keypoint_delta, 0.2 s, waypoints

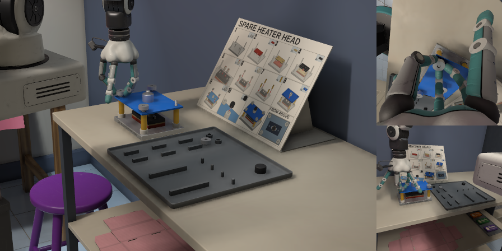R -189 549 1721, 0 100 0, 100 0 8, 21, tips 0 -19 146, 99 -33 140, 11 15 147, -12 15 147, -100 -32 140. Base. Camera 645, 0 36 93, 100 -1 0

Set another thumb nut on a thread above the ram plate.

R500501499515500502485500499t500502499i501500500m499498499r502498499l499500500 B500500500
